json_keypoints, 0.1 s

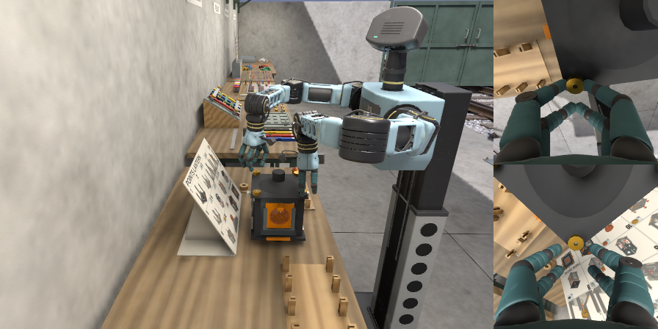R 498 -26 221, 5 -6 -100, 68 73 -1, 38, tips 19 -27 131, 19 27 131, -19 27 131, -19 -27 131. L 319 137 198, -9 3 -100, -19 -98 -1, 19, tips 19 16 131, 19 -18 131, -19 -6 127, -19 6 127. Base. Camera 492 1059 676, 2 -92 -39, -100 -2 0
{"right": {"points": [491.4, -18.5, 340.2, 478.0, -47.0, 220.9, 517.3, -4.8, 220.3], "thumb": [18.5, -27.0, 131.2], "index": [18.6, 26.9, 131.5], "middle": [-18.6, 26.9, 131.0], "ring": [-18.6, -26.7, 131.0]}, "left": {"points": [329.8, 133.6, 318.0, 315.7, 118.0, 198.3, 323.1, 155.9, 198.7], "thumb": [18.6, 16.5, 130.7], "index": [18.6, -18.3, 130.7], "middle": [-18.6, -5.8, 126.7], "ring": [-18.6, 6.2, 126.6]}, "base": [0.0, 0.0, 0.000]}

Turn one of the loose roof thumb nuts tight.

{"right": {"points": [491.3, -18.2, 337.3, 478.6, -46.7, 217.9, 517.7, -4.3, 217.6], "index": [18.6, 26.8, 131.5], "middle": [-18.6, 26.7, 131.1], "ring": [-18.6, -26.1, 130.9]}, "left": {"points": [330.2, 134.1, 317.7, 317.4, 126.0, 198.0, 322.0, 149.3, 198.3], "thumb": [18.7, 2.8, 125.7], "index": [18.6, 0.6, 123.1], "middle": [-18.6, 1.6, 123.2], "ring": [-18.6, -0.4, 123.8]}, "base": [0.0, 0.2, 0.000]}
